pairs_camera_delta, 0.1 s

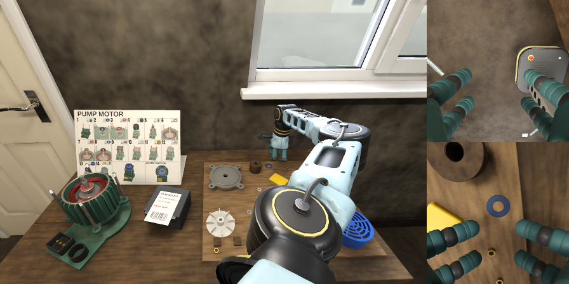R 269 76 816, 0 82 57, 15 -56 81, 32, tips 19 -24 109, 19 24 109, -19 25 109, -19 -25 109. L -412 459 -74, 0 82 57, 47 -50 72, 56, tips 19 36 131, 19 -36 131, -19 -37 131, -19 36 131. Base. Head -62 34. Camera 578, 0 -82 -57

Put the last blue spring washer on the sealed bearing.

R: position x=+0 y=+26 z=+18 grip=-1 thumb thumb_x=+0 thumb_y=+0 thumb_z=+0 index index_x=+0 index_y=-1 index_z=+0 middle middle_x=+0 middle_y=+0 middle_z=+0 ring ring_x=+0 ring_y=+0 ring_z=+0 | L: position x=+0 y=+0 z=+0 grip=-1 thumb thumb_x=+0 thumb_y=+0 thumb_z=+0 index index_x=+0 index_y=+0 index_z=+0 middle middle_x=+0 middle_y=+0 middle_z=+0 ring ring_x=+0 ring_y=+0 ring_z=+0 | base forward=+0 left=+0 turn_left=+0.0
